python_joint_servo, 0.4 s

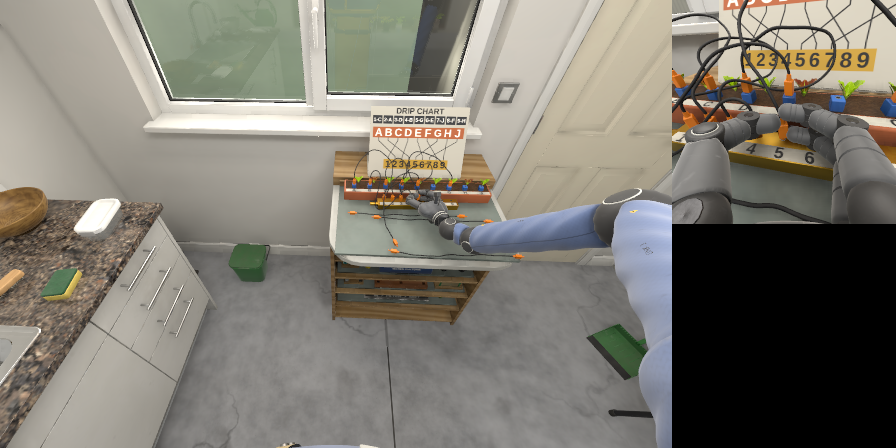R joints 72 36 -131 66 38 -24 -164, 1073 -334 905, 95 21 -22, 19 -98 -10, 2, tips 0 -16 159, 15 3 160, -15 14 161. Torso joints 897. Base. Camera 137 -6 1713, 68 2 -73, 2 -100 0
arm.servo_j([1.253, 0.635, -2.291, 1.158, 0.660, -0.418, -2.857])
arm.gripper.move(0.002)
arm.move_thumb(0.000, -0.016, 0.159)
arm.move_index(0.015, 0.003, 0.160)
arm.move_middle(-0.015, 0.014, 0.161)
torso.move(0.897)
base.move(0.000, 0.000, 0.000)

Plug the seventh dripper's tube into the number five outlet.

arm.servo_j([1.255, 0.638, -2.292, 1.165, 0.660, -0.420, -2.862])
arm.gripper.move(0.021)
arm.move_thumb(0.000, -0.023, 0.158)
arm.move_index(0.015, 0.022, 0.160)
arm.move_middle(-0.015, 0.021, 0.160)
